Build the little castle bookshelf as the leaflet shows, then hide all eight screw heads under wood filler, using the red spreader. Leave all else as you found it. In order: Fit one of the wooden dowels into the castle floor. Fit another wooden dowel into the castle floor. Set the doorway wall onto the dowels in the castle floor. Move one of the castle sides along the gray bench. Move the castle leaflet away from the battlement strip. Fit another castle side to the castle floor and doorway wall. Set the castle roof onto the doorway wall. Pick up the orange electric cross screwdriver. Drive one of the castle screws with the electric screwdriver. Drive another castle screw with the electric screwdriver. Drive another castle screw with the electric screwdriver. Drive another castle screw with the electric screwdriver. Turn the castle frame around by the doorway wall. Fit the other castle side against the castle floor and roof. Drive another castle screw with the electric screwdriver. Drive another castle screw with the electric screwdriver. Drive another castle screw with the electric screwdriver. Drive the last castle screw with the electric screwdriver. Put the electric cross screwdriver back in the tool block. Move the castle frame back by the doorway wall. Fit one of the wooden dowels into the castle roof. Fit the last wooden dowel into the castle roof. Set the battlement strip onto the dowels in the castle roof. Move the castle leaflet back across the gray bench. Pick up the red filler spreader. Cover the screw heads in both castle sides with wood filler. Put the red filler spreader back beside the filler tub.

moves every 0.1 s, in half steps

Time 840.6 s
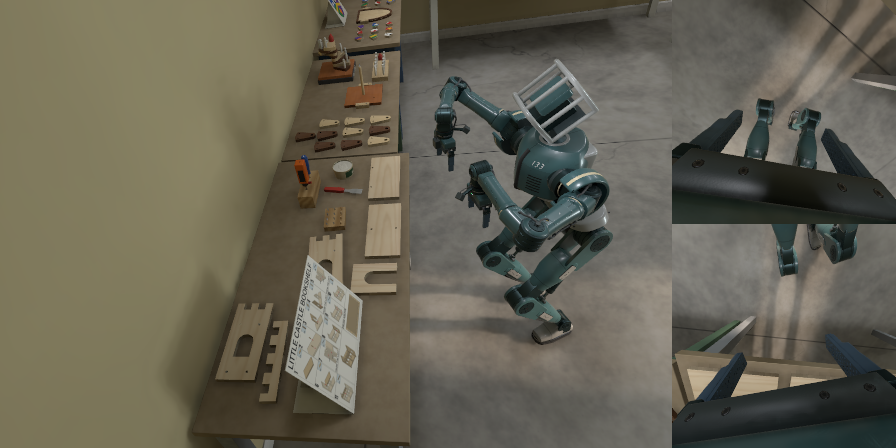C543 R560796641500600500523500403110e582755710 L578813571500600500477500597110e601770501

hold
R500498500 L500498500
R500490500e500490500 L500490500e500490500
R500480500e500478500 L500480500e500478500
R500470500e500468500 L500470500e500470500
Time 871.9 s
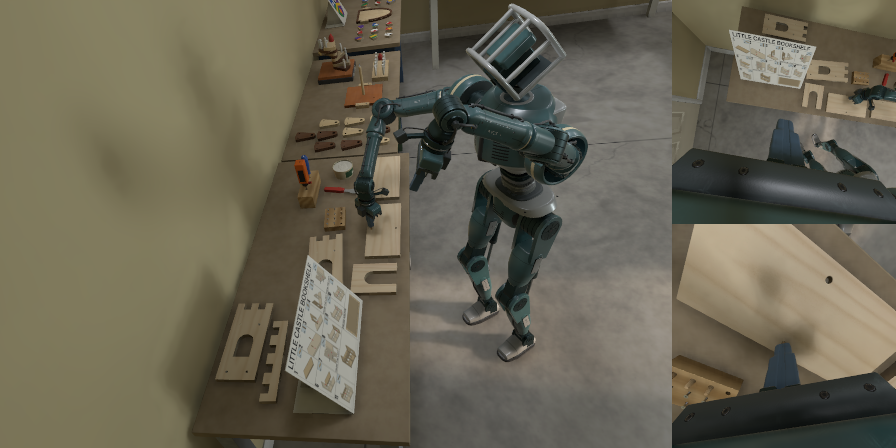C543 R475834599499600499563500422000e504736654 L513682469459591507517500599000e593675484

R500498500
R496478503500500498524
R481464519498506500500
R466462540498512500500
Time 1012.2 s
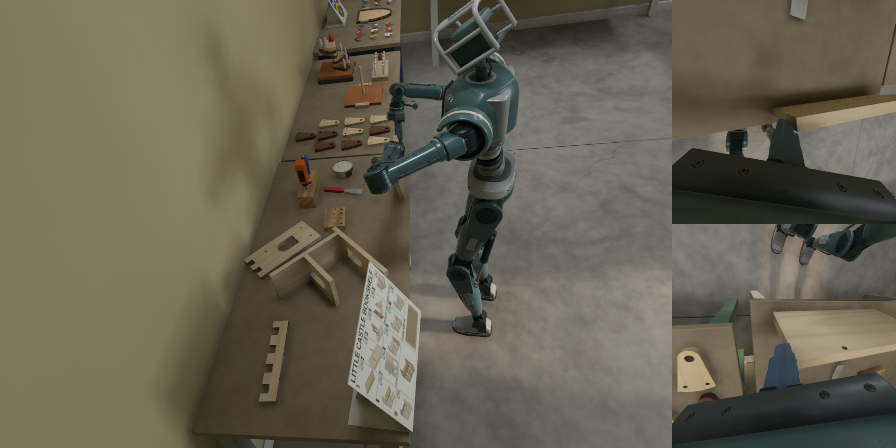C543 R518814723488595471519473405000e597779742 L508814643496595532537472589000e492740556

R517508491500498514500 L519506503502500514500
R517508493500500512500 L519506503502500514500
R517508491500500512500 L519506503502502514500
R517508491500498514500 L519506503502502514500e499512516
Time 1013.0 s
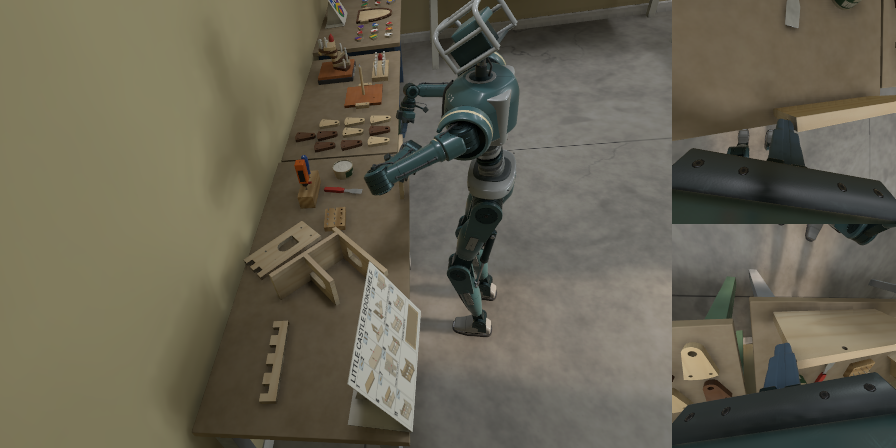C543 R523814723472592473523479405000e612779742 L514814642478592533541478588000e492745560

hold
R502506498 L504504501
R502506502 L504504497
R504506510 L502504487
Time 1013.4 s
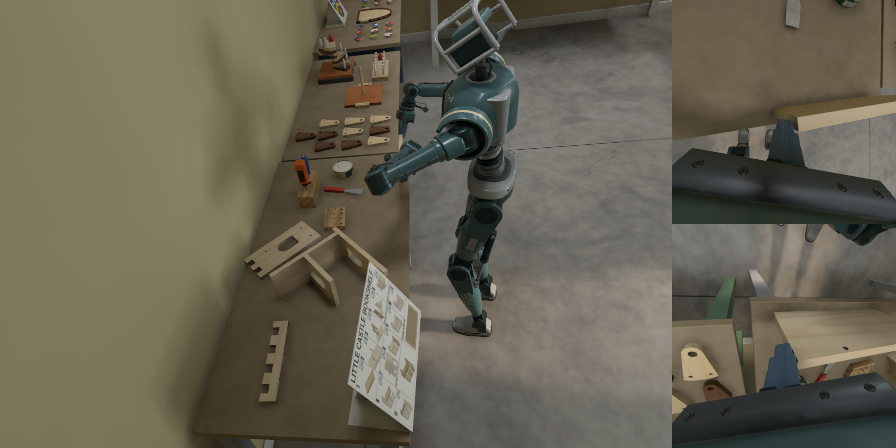C543 R523814723472592472523479405000e612779743 L514815642479592533541477588000e492745559

R503504516 L499502482
R501500520 L499500480
R501498516 L499500484
R501500508
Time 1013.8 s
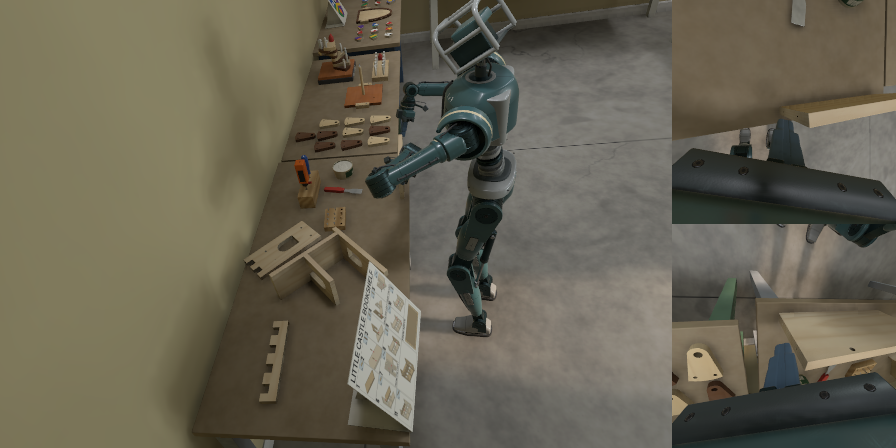C543 R523814726472592472523478405000e612778743 L514815638479592534541477588000e493744555

L500500498
hold
hold
hold
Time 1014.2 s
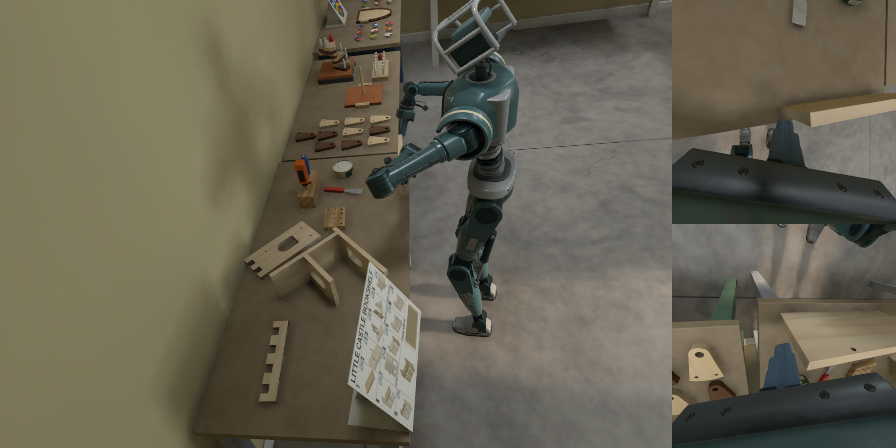C543 R523815726472592472523478405000e613777743 L514815638479592534541477588000e493744555

hold
R500482502 L500488498
R501462504500500500540 L499472496
R501438504500496500540 L499448494e494464491
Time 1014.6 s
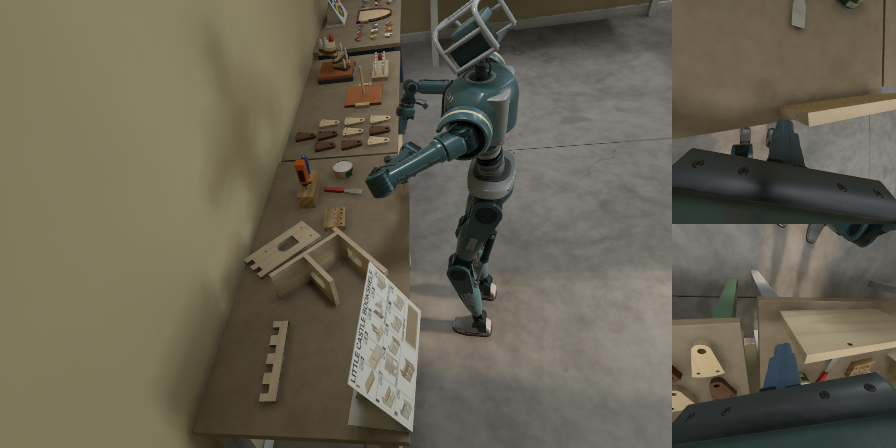C543 R523811727472592472523478405002e612776744 L513812637479592534541477588000e493743554

R500428500502492500540 L499436494e494456489
R499444492506482499539 L499442494e498464488
R496472478510472498500 L499462496e498476490
R495490470512466498500 L500482498e500490498
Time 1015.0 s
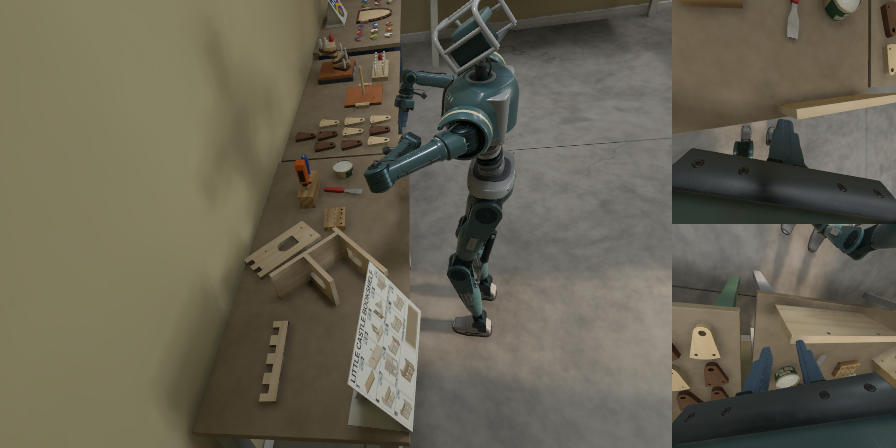C543 R523799725476593473535482408038e607773748 L513801636479592534541477588000e492735552

R495496468512464500500 Le498492498
R495498468512464500500
R495498468512464498500
R495498468512464498500e462492502
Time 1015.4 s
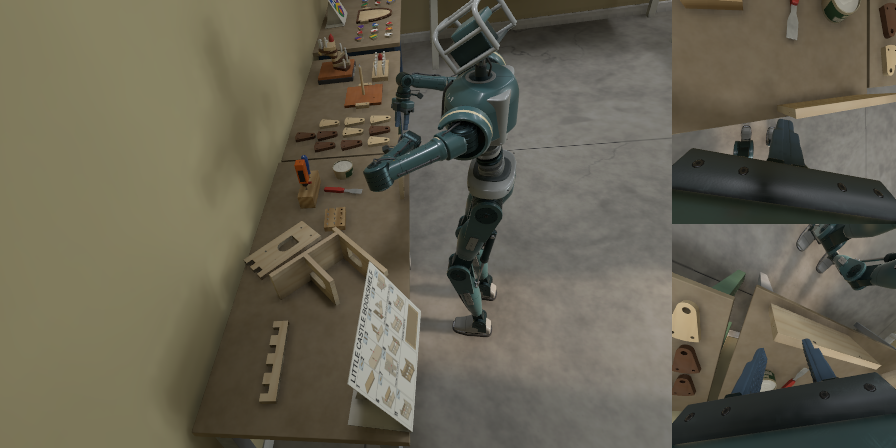C543 R522799718484596476558490419050e599773747 L513800636479592534541477588000e492734552

R495498468512464498500e465480510
R495496470512464498500e464478512
R495496470512466498500e463476510
R495498468512466498500e463478506
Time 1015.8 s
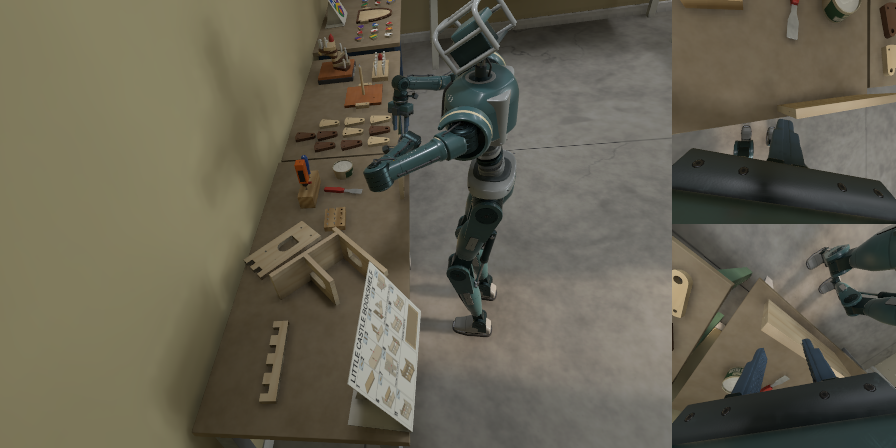C543 R521798712491598482577495437050e591768749 L513800636480592534541477588000e492734552

R495498468512464498500e463476506
R495496470510464498500e460478503
R493496471512464498500e458476501
R493496471512464500500e457476499
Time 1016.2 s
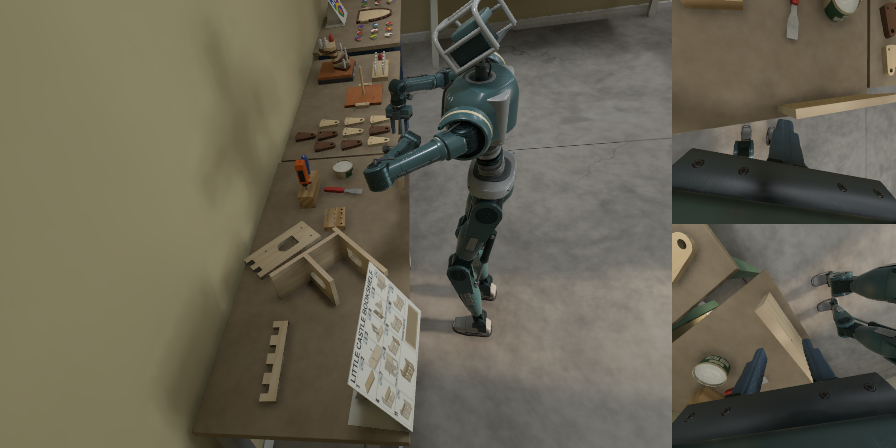C543 R520798705497599489591499459050e582763750 L513800636479592534541477588000e492734552

R493496471512464500500e457474497
R493496471510466498500e458480493
R494498475510468498500e460482491
R497498480508476499500e471484495
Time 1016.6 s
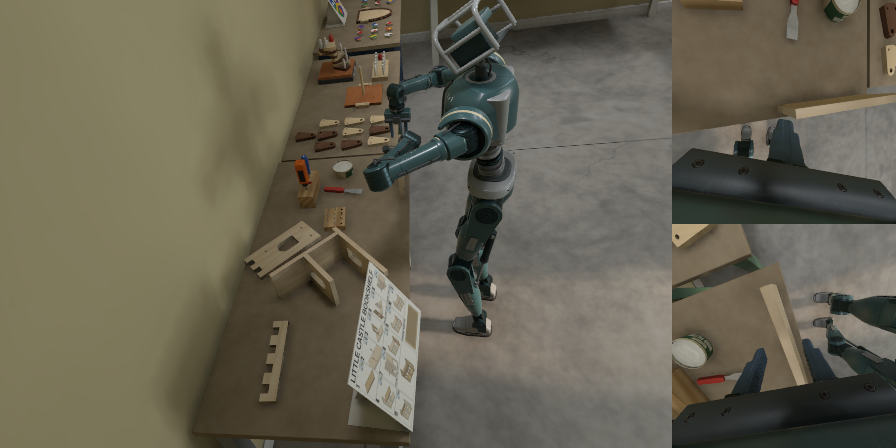C543 R519797699499600497599500483050e573759749 L513800636479592534541477588000e492734552

R498498488506486499500e481486497
R499500494502492500500e492490499
hold
R500500500
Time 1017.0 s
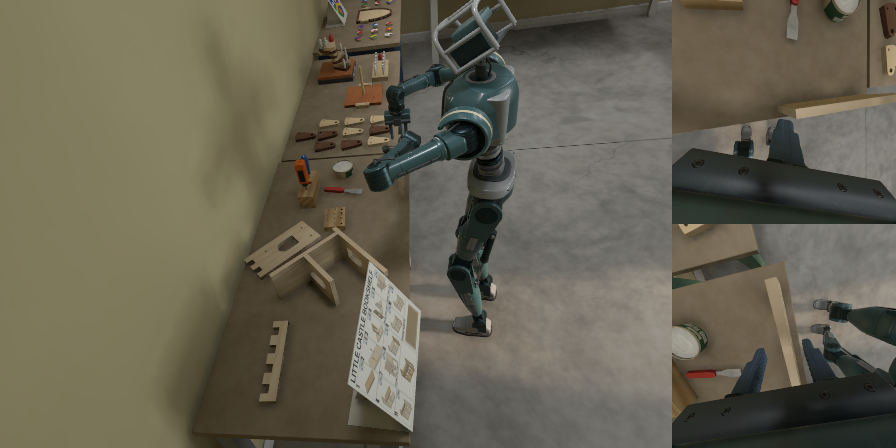C543 R518797697500600500600500491050e571757749 L513800636479592534541477588000e492734552

hold
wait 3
R500500498
hold
hold
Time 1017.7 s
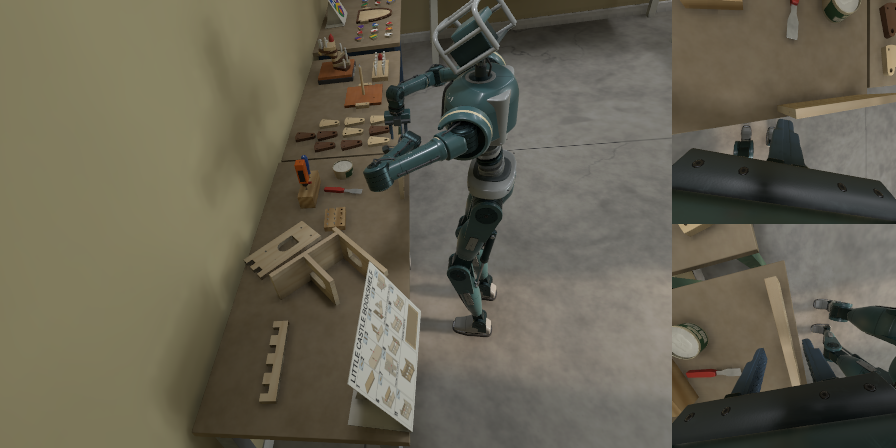C543 R518797697500600500600500491050e571757748 L513800636480592534541477588000e492734552

hold
R499508492
R497516480
R496532462
R495546446
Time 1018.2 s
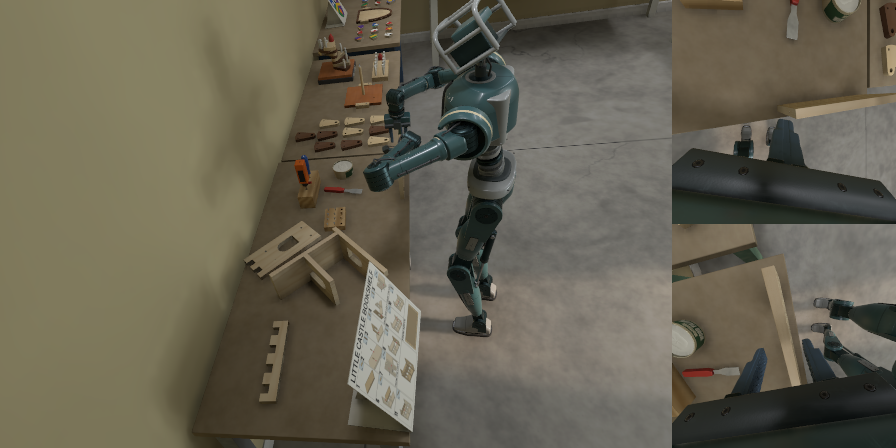C543 R518800693500600500600500491050e569759746 L513800636479592534541477588000e492734552

R495556436
R493558434500502500500
R495558446
R496556462
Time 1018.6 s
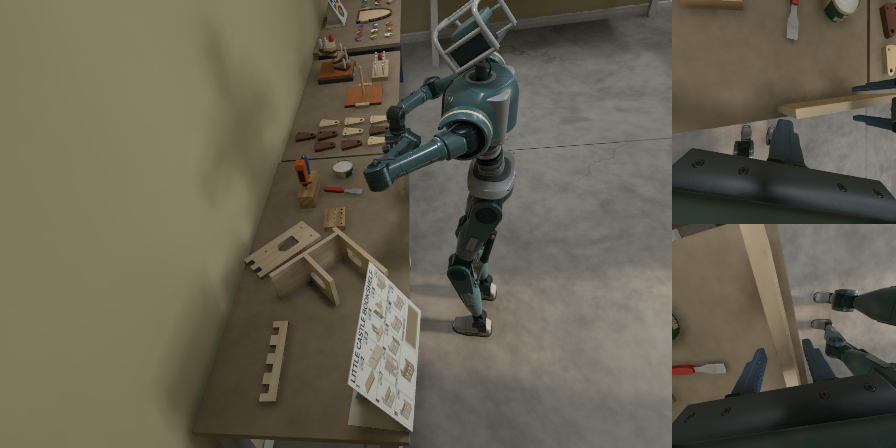C543 R516813680500600500599500490050e563767737 L513800636479592534541477588000e492734552

R499552480
R499544492
R500530500
R500518500
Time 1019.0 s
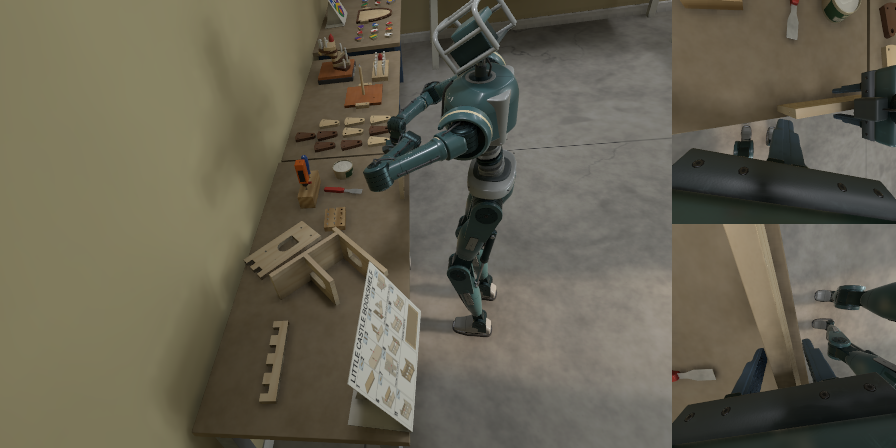C543 R516822677500600500599500490050e564770735 L513800636479592534541477588000e492734552

R500510500
hold
hold
R500498502500500500460
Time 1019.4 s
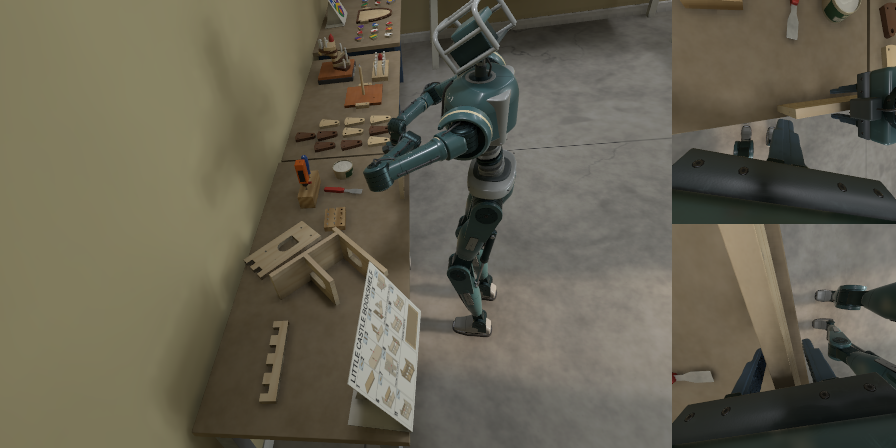C543 R516823677500600500599500490050e564771734 L513800636480592534541477588000e492734552

R500498502500500500460
R500500500500500500460
R500500500500500500460
hold
